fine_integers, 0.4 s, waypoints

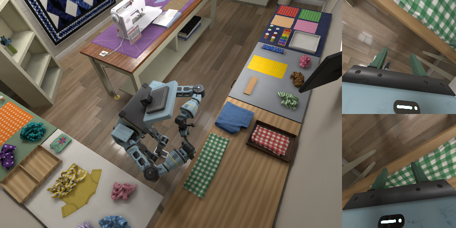R 519 -99 102, 0 4 -100, 34 94 4, 63. L 425 66 100, 31 -5 -95, 28 -95 14, 61. Base. Camera 774 -615 1576, -33 46 -82, 87 49 -8
51900,-9942,10163,-5335,-30857,-587,6288,42466,6551,10019,29722,4530,4608,6126,0,0,0

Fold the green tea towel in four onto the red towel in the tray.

52424,-2493,9896,-571,-29288,-36,6688,39037,-359,9529,31015,543,3834,6526,-3,-1,0
